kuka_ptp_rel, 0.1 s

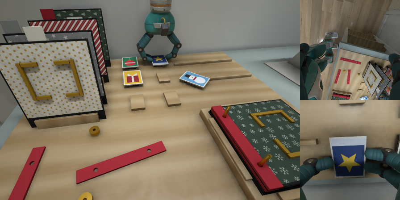R joints 73 34 -56 48 71 -85 -52, 597 -228 18, -2 1 -100, 22 98 0, 45, tips 0 -33 130, 12 29 131, -12 29 130. L joints 107 106 -68 125 -59 102 47, 289 343 354, 1 0 -100, 100 0 1, 126, tips 0 75 145, 12 -74 147, -12 -74 147. Torso joints 483. Base. Head -22 42. Camera 186 -31 245, 69 -28 -67, -37 -93 0

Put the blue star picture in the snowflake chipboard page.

R: GRIP(44.7)
R: SET_thumb({thumb_x 0.0, thumb_y -0.6, thumb_z 0.9})
R: SET_index({index_x 0.0, index_y 1.5, index_z -0.7})
R: SET_middle({middle_x 0.0, middle_y 1.0, middle_z -0.6})
